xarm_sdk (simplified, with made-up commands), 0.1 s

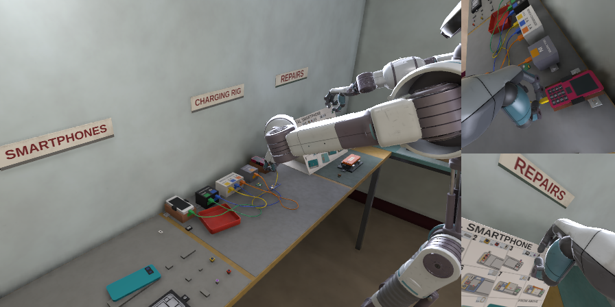R 717 -444 286, 27 0 -96, 95 -17 26, 4, tips 24 41 133, 27 76 136, 9 54 93. L 739 -33 36, 11 -38 -92, 25 -89 39, 0, tips 22 -51 134, 36 -64 136, 9 -55 87. Base. Camera -235 1059 825, 70 -57 -44, -63 -78 0
right.set_servo_cartesian([717.2, -444.1, 285.8, 164.7, -2.3, 80.6])
right.set_gripper_position(28)
right.move_thumb(24.3, 40.5, 133.2)
right.move_index(26.5, 75.8, 135.6)
right.move_middle(8.8, 53.8, 92.9)
left.set_servo_cartesian([738.8, -33.5, 36.5, 156.8, 0.0, 15.6])
left.set_gripper_position(0)
left.move_thumb(21.5, -50.9, 133.5)
left.move_index(36.1, -64.2, 135.7)
left.move_middle(8.6, -54.6, 86.5)
base.move(0.0, 0.0, 0.0)

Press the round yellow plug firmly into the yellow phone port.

right.set_servo_cartesian([719.2, -444.6, 282.4, 165.0, -2.3, 80.6])
right.move_thumb(24.4, 40.3, 133.6)
right.move_index(26.6, 75.6, 135.6)
right.move_middle(8.8, 53.9, 93.1)
left.set_servo_cartesian([749.5, -33.7, 39.7, 156.8, -0.3, 15.1])
left.move_thumb(25.5, -62.7, 127.4)
left.move_index(30.1, -54.2, 129.7)
left.move_middle(8.6, -54.5, 82.5)
base.move(0.1, -0.1, 0.0)
